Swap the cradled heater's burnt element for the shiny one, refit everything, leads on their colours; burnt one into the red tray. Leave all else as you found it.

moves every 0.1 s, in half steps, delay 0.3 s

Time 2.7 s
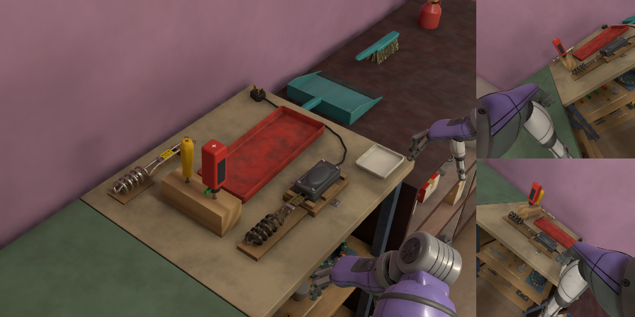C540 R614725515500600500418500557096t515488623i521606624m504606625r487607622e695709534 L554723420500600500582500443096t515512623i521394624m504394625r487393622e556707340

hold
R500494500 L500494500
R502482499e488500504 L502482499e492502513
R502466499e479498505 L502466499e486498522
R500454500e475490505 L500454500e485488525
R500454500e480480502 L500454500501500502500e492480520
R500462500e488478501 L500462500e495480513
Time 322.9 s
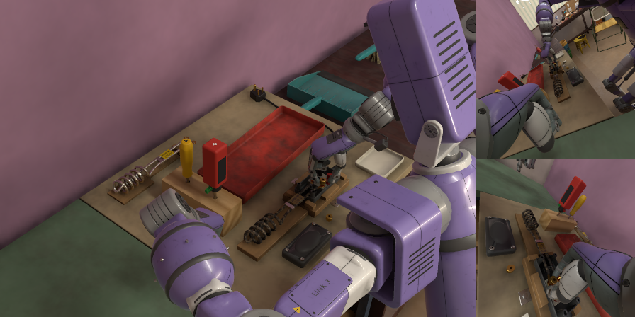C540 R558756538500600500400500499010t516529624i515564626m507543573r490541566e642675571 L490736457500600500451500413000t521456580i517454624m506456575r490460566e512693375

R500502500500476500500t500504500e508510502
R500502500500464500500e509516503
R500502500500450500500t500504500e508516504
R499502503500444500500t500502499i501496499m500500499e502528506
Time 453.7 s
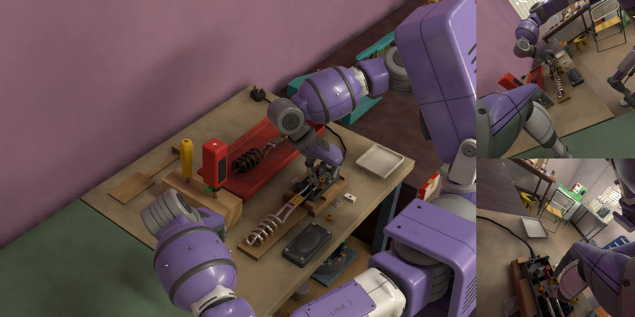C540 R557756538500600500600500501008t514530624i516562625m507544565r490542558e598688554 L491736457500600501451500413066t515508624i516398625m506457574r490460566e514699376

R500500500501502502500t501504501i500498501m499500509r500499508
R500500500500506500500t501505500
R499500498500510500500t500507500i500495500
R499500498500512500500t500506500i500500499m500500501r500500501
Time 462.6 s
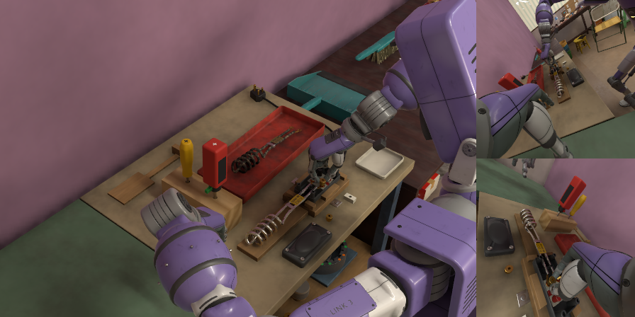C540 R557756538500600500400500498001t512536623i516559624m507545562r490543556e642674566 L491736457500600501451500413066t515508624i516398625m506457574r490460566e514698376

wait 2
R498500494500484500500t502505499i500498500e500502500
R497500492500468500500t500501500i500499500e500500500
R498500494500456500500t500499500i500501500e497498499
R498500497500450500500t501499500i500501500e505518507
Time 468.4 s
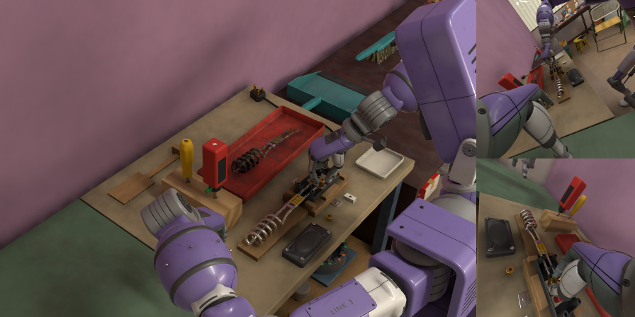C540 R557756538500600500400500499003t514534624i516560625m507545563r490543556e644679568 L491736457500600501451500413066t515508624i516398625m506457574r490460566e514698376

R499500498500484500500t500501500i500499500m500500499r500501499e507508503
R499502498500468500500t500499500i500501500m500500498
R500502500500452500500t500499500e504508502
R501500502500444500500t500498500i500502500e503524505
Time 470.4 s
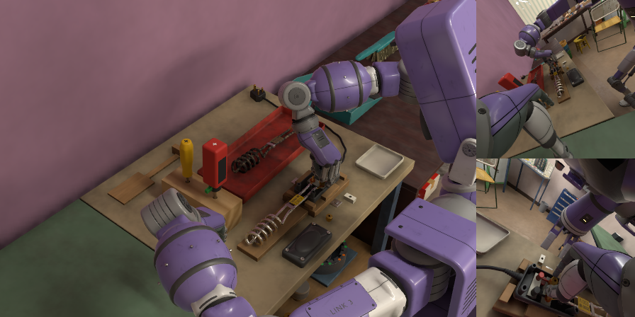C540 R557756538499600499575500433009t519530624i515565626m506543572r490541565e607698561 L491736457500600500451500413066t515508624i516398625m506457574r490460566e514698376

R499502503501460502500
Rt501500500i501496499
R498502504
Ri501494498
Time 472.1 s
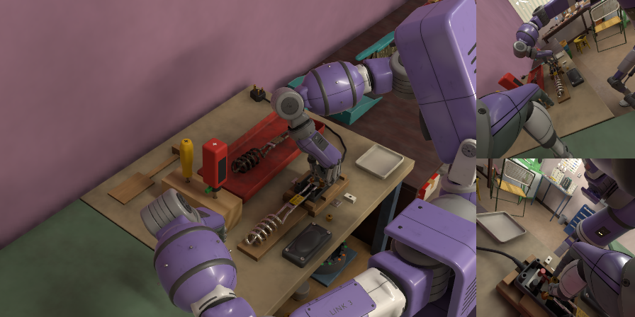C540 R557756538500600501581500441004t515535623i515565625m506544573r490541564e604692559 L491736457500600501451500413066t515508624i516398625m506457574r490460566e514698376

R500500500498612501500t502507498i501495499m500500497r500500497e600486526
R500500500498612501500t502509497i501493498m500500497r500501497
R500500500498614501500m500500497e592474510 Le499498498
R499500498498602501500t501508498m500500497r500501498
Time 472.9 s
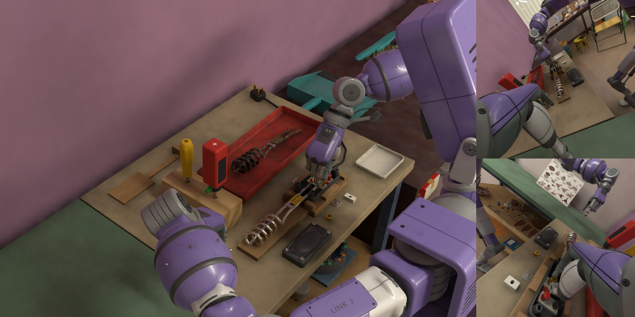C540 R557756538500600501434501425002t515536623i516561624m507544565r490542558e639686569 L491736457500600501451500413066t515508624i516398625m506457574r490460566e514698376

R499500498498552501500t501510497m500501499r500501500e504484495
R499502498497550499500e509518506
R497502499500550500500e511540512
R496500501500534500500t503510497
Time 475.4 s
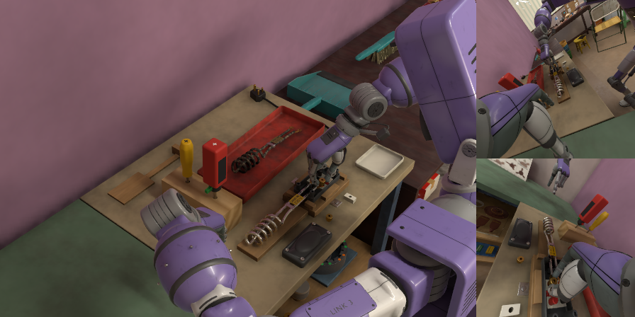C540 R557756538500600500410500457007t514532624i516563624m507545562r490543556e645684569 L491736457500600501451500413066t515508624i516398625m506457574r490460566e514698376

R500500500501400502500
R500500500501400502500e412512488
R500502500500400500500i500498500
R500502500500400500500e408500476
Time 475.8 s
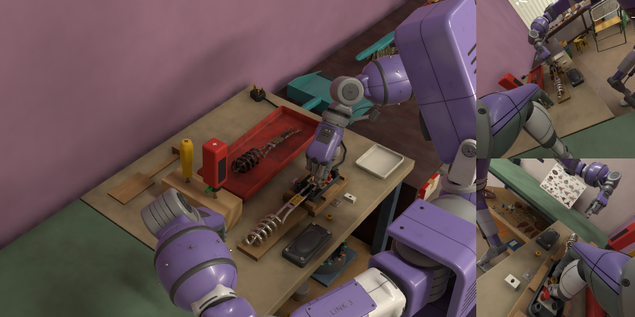C540 R557756538500600500453500412005t514534624i516562625m507545562r490543556e637697570 L491736457500600501451500413066t515508624i516398625m506457574r490460566e514698376

R500502500503398501500e412488471
R499502503503398501500
R501502502503400501500e432492469
R501502502503400501500i500498499e440478469
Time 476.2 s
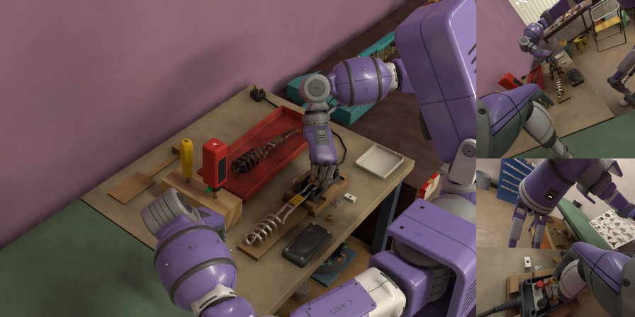C540 R557756538499600499525499403005t514534624i515562625m507545562r490543556e619699566 L491736457500600500451500413066t515508624i516398625m506457574r490460566e514698376

R502504503503402501500e450460469
R502504506503402501500e461454471
R501502504503414501500
R499502503502454499500e488484489
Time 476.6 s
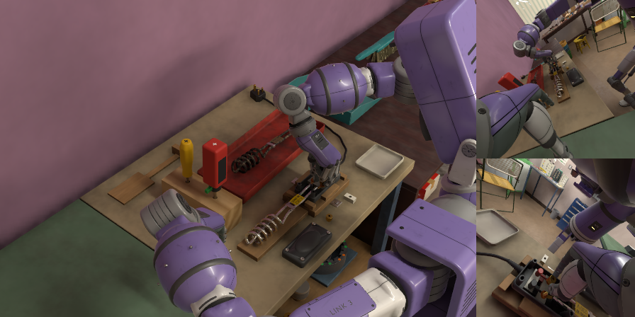C540 R556756537499600499585500447004t514534623i515562625m507545562r490543556e603696559 L491736457500600500451500413066t515508624i516398625m506457574r490460566e514698376

hold
hold
hold
R500500500500502500500t502501500i500500501m500498512r500497510
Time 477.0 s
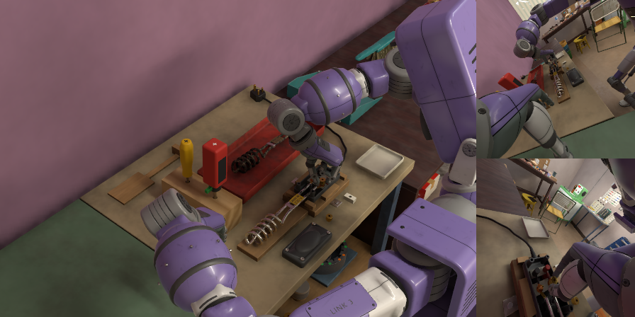C540 R557756538500600500600500501004t514534624i515562624m507545562r490543556e598689554 L491736457500600500451500413066t515508624i516398625m506457574r490460566e514698376

R500500500500506500500t502505499i501496499m500498510r500497508
R500500500500510500500t502504499i501497499m500499505r500499503
R500500500500516500500i500497499m500501498
R500500500500526500500m500500497
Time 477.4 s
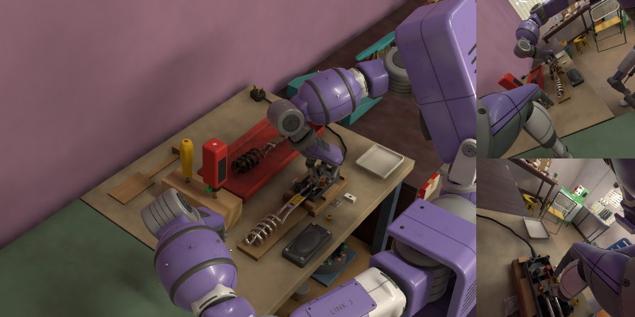C540 R557756538500600500600500501004t514534624i515562625m507544564r490542558e597689554 L491736457500600501451500413066t515508624i516398625m506457574r490460566e514698376

R500500500500538500500t501503500m500500497r500500498
R502500499500568500500e523508516
R503500501500596500500
R501500502500610500500t501504499e553504531
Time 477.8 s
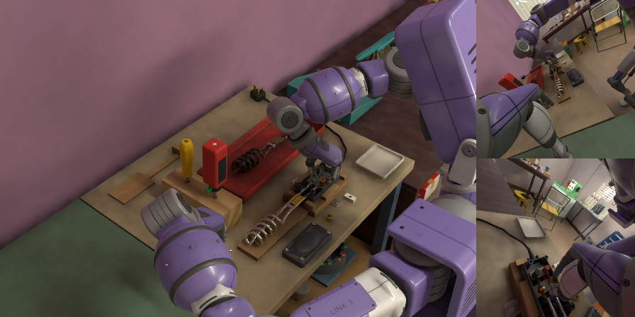C540 R557756538500600500599500489003t514534623i516562625m507544569r490541561e598690555 L491736457500600501451500413066t515508624i516398625m506457574r490460566e514698376

R500500500498610501500t501506498i501496499r500501499
R498500497498612501500t500506498i500496499m500501498r500501498e581502536
R499502498500614500500t500507498i501494499e589496534
R497502499500614500500t500508497i500493498m500500497r500501498
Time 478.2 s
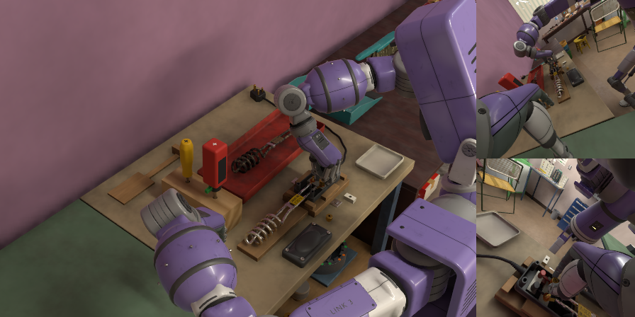C540 R557756538500600501573500432002t515535624i516560624m507544567r490541560e606692560 L491736457500600501451500413066t515508624i516398625m506457574r490460566e514698376

R498502501498610501500t501509497i501492498m500500498r500501498e595488522
R498500501498610501500
R498500501500608500500t500509497i501491497m500501499e580464503
R498500501500592500500
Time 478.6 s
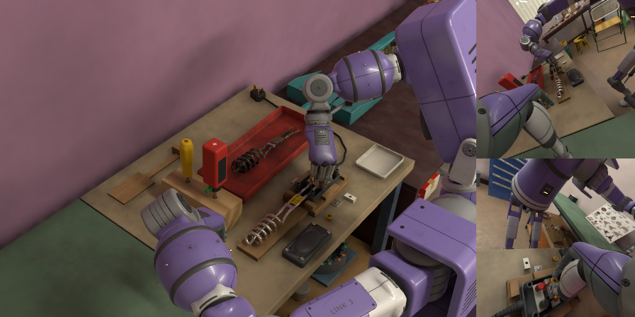C540 R557756538500600501498501400002t514535624i516561625m507544565r490542558e624691567 L491736457500600501451500413066t515508624i516398625m506457574r490460566e514698376

R497500499499576503500
R497500499499570503500e510432483
R498500501500562500500e494428480
R498500501499554498500e493456486
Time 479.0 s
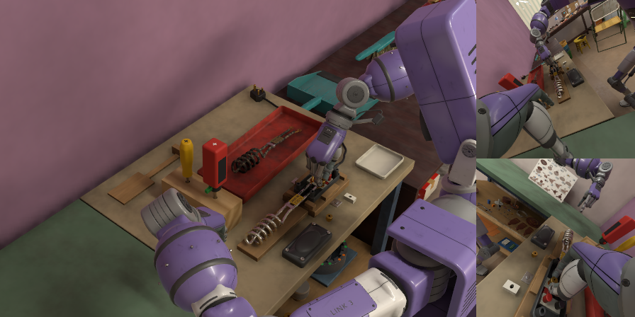C540 R557756538501600501429501430002t514535623i516561625m507545563r490543556e640684569 L491736457500600501451500413066t515508624i516398625m506457574r490460566e514698376

R500500500499548498500e503494498
R498500501500548500500e514526510
R497500502501546502500e515542514
R497500502499528503500
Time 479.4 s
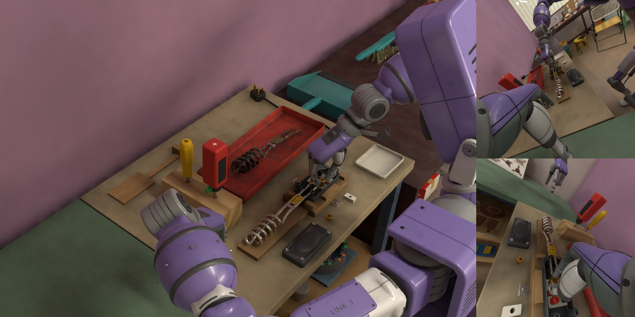C540 R557756537500600500405500470003t514535624i516560624m507545563r490543556e641672566 L491736457500600501451500413066t515508624i516398625m506457574r490460566e514698376

R497500502500510500500
R498500501500502500500t503510498
hold
hold
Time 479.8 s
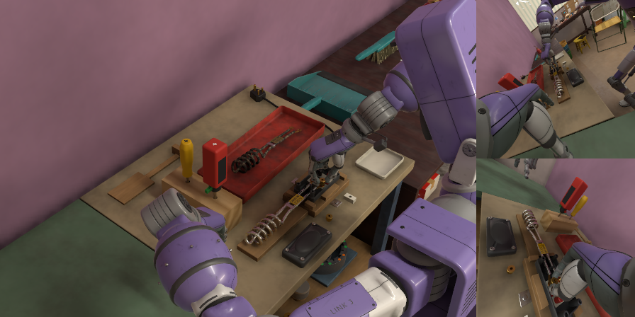C540 R557756537500600500400500498003t512535623i516559624m507545563r490543556e644678567 L491736457500600501451500413066t515508624i516398625m506457574r490460566e514698376

R499500503500484500500t503508498i501495499e506504501
R499502503500468500500t501502499i500499499e506506501
R498502501500454500500t499499500i500501500e503500501
R498502501500446500500t499498500e501520504
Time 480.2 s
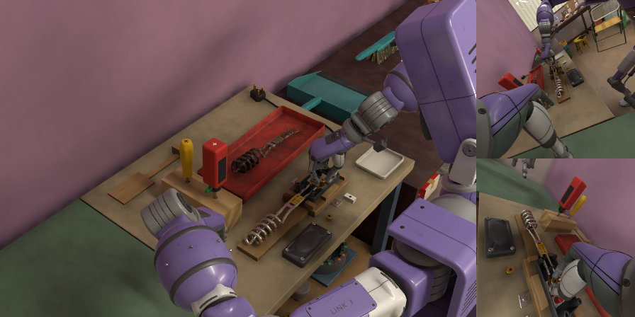C540 R557756537500600500400500499002t512535624i516559624m507545563r490543556e644678568 L491736457500600501451500413066t515508624i516398625m506457574r490460566e514698376

R498500501500442500500t499498500i500501500e505550511
R498500501500432500500e500576514
R500500500498422501500e485582510
R500500500498414501500
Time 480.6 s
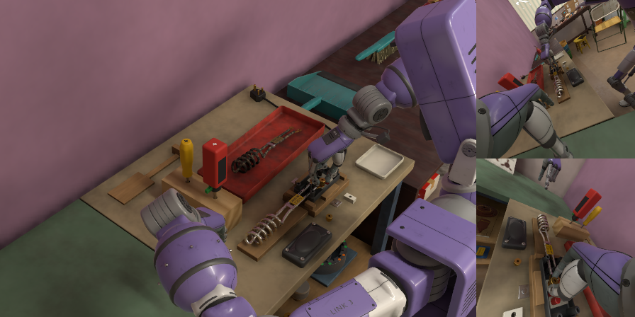C540 R557756538500600500405500469005t513533624i516561624m507545563r490543556e645680568 L491736457500600501451500413066t515508624i516398625m506457574r490460566e514698376

R500500500501404502500
R500500500501398502500
R500500500501398502500t500499500m500500501e414512489
R500500500500400500500
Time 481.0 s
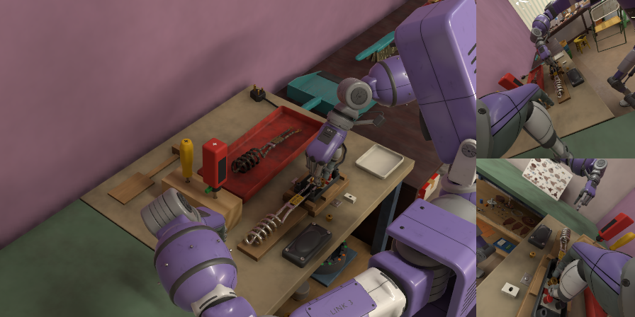C540 R557756538500600500436500423006t513532624i516562624m507545563r490543556e641695570 L491736457500600501451500413066t515508624i516398625m506457574r490460566e514698376

R500500500500400500500e411500476
R500502500502400499500r500500501e415490471
R499502503503398501500t500499500m500500502r500499502e420482468
R499502503503400501500t501499500r500499503
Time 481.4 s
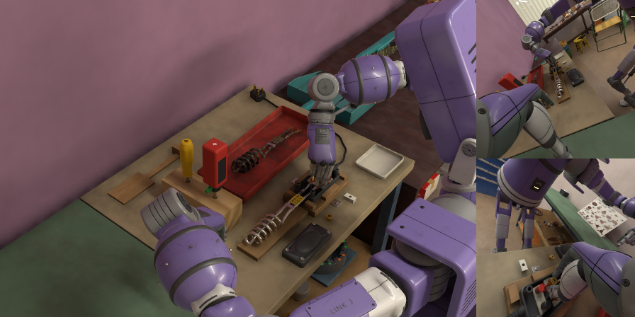C540 R557756538499600500506500400007t513531624i516562624m507545564r490543556e624699568 L491736457500600501451500413066t515508624i516398625m506457574r490460566e514698376

R501502502503398501500e440488469
R500502500503398501500m500499501e447472469
R498502501503398501500t500499500i500500501m500499501e453450467
R498502501503416501500
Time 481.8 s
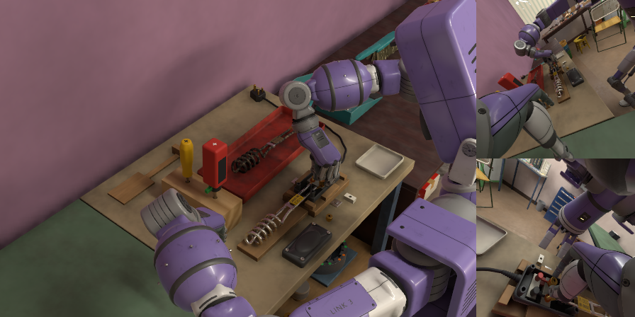C540 R557756538500600499572500431007t513531624i516562624m507545565r490542558e607697561 L491736457500600500451500413066t515508624i516398625m506457574r490460566e514698376

R500502500501454502500e488478489
hold
R498502501500500500500
hold
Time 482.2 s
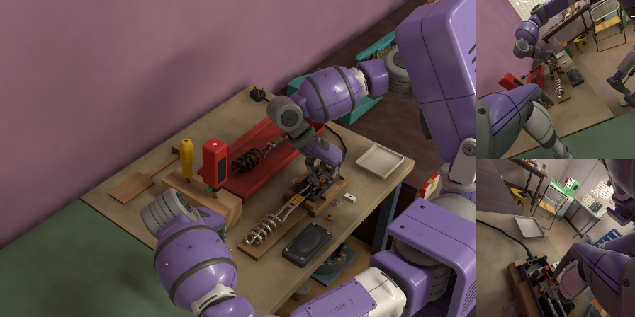C540 R557756538500600500600500495008t513530624i516563625m507544566r490542559e598690555 L491736457500600501451500413066t515508624i516398625m506457574r490460566e514698376

R500502500
Rt502504500i500501500m499500508r500498507
R500502500500504500500
R500502500500506500500
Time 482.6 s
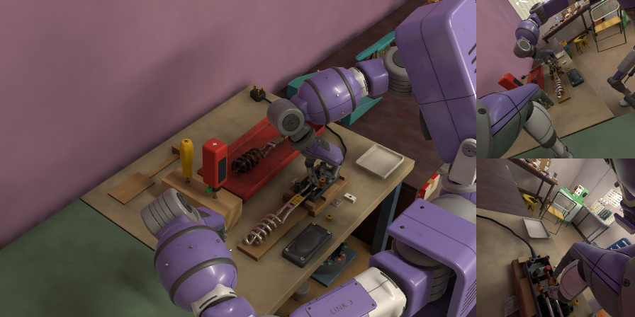C540 R557756538500600500600500501008t513530624i516562625m507544566r490542559e597688554 L491736457500600501451500413066t515508624i516398625m506457574r490460566e514698376

R500502500501510502500t500503500m500500502
R500502500501518502500t501500500i499500500
R500502500500528500500t501508498i501493498m500500498r500500498
R499502498499540498500t502515495i502486495m500500497r500500497
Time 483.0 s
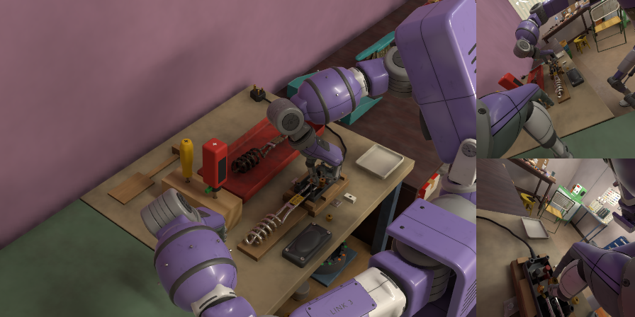C540 R557756538500600500600500498005t515533624i516562625m506544574r490540566e597689554 L491736457500600501451500413066t515508624i516398625m506457574r490460566e514698376

R499502498500554500500t502518493i503483494m500500497e514504510
R500500500498560501500t501512496i501488496m500500497r500500497
R500500500498564501500t500505498i500494498m500500497r500500497
R501500497500564500500m500500497
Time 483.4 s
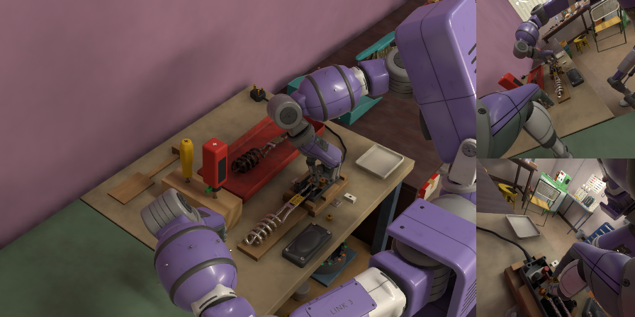C540 R557756538500600500596500473002t515535624i516560624m506544572r490540564e599690555 L491736457500600501451500413066t515508624i516398625m506457574r490460566e514698376

R499500498500566500500t500508498i501492498m500500497r500500497e535498519
R496500498500558500500t501512496i502491497m500500497
R496500498498542501500t501514496i501489497m500500497r500501497
R500500500500500500500t501515495i501487496m500500497
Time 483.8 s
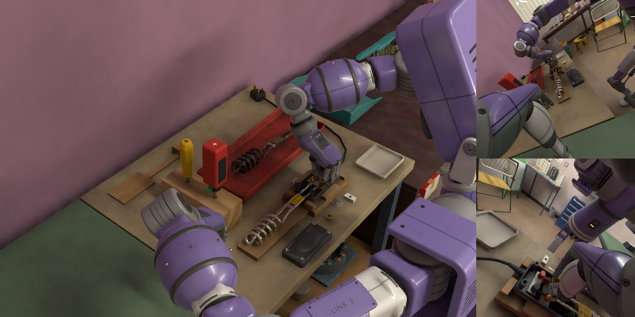C540 R557756538500600500573500432002t515534623i516559624m506544569r490540561e605692559 L491736457500600501451500413066t515508624i516398625m506457574r490460566e514698376

Ri501488496m500500497r500501498
Rm500501498r500501498
Rm500501498
hold
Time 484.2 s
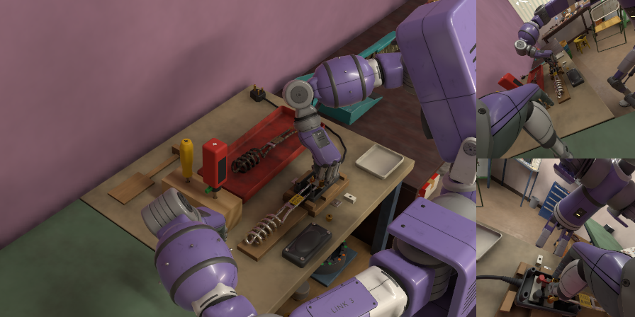C540 R557756538500600500560500420001t515535624i516559624m507544565r490541558e609691562 L491736457500600501451500413066t515508624i516398625m506457574r490460566e515698376

Rr500501500
R496502498500490500500t500507498i501494498
R493502497498474501500t500499500i500501500m500500501r500499500
R493502497499446503500r500499500e462494480
R496502498501416502500t499498500i500502500
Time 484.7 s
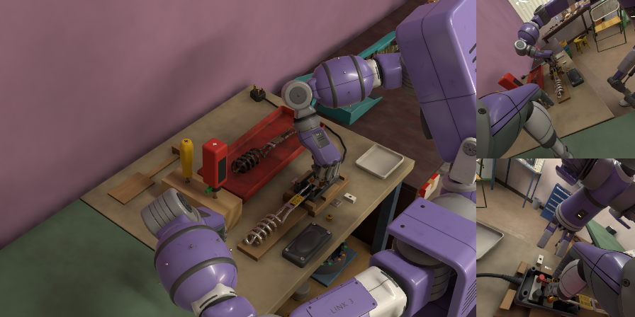C540 R557756538501600500561500420001t516535624i516559624m507545563r490542556e609692561 L491736457500600501451500413066t515508624i516398625m506457574r490460566e514698376

R497504499501400502500e453492471
R498504501500394500500i500501500
R499502503502420499500e475486481
R499502503502462499500
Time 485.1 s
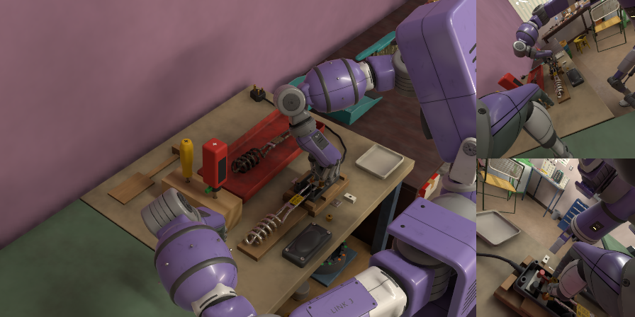C540 R557756538500600500586500448004t516533624i516561624m507545563r490542556e602691558 L491736457500600500451500413066t515508624i516398625m506457574r490460566e514698376

hold
Ri500499500
Rt499499500i499503501m500499502r500500502
R500502500500502500500t499503501i499504501m500499511r500499510
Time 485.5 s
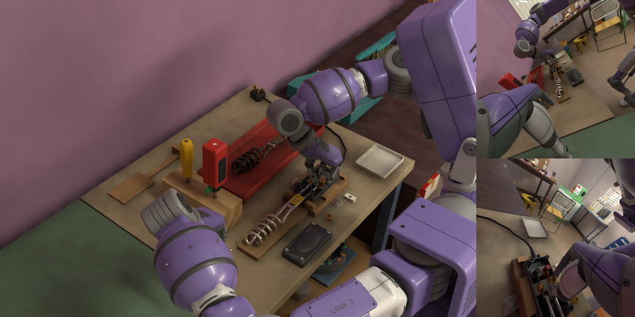C540 R556756538500600500600500501006t516533624i516563624m507545564r490542556e597689554 L491736457500600501451500413066t515508624i516398625m506457574r490460566e515697376

R501500497500504500500
R501502497500506500500t500504500
R502502499500510500500t500506500
R502502499500520500500
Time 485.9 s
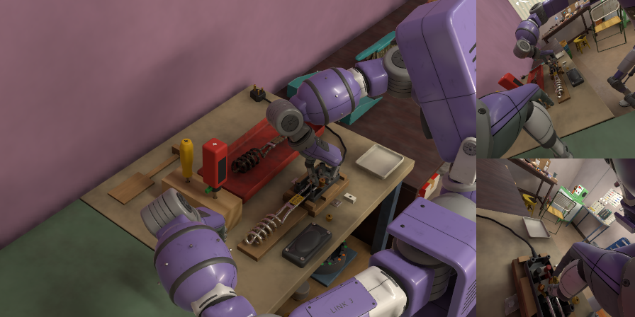C540 R556756538500600500600500500005t515534624i515563625m507543570r490541562e597689554 L491736457500600501451500413066t515508624i516398625m506457574r490460566e514697376

R502502499500532500500t500504499i500498500
R501502497500544500500t501510496i501492498m500500497r500500498
R501502497500558500500t502515494i502486496r500500497e518504512
R501502497498564501500t502515494m500500497
